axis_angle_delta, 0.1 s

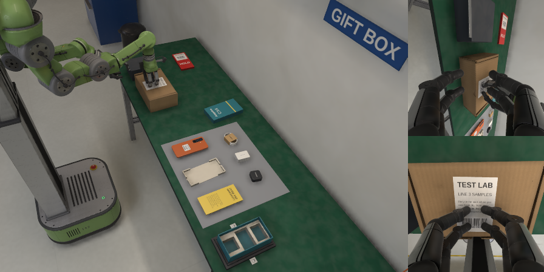R 557 27 98, 2 0 -100, 2 -100 0, 17, tips 18 -17 147, 18 17 146, -18 17 147, -18 -18 147. L 436 126 144, 74 -3 -67, 67 -3 74, 45, tips 18 31 146, 18 -30 146, -18 -30 147, -18 30 147. Base. Camera 158 -1276 1133, 34 59 -73, 89 -45 5

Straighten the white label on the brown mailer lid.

right position: -0.2 -0.1 -0.7; rotation: -0.24 0.97 -0.09 0.6; gripper: 1.8; thumb: 0.1 0.0 0.0; index: 0.0 0.0 0.0; middle: 0.0 0.0 -0.1; ring: 0.0 0.0 0.0
left position: 0.0 0.5 0.2; rotation: 0.66 0.04 0.75 0.2; gripper: 4.6; thumb: 0.0 0.0 0.0; index: 0.0 0.0 0.0; middle: 0.0 0.0 0.0; ring: 0.0 0.0 0.0
base: 0.0 0.0 0.0
